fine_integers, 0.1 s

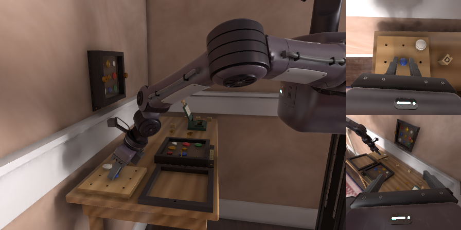R 334 -381 350, 80 48 -36, 59 -74 31, 110. L 662 167 32, 54 -4 -84, -9 -100 -1, 31. Base. Camera 368 771 383, 17 -95 -25, -98 -17 0
33409,-38119,35018,-22567,-10714,-17082,11000,66232,16726,3232,29899,-1371,8898,3113,0,0,0

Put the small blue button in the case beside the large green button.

33403,-38092,35026,-22570,-10724,-17081,11000,66229,16725,3240,29881,-1370,8902,19,-4,14,-2
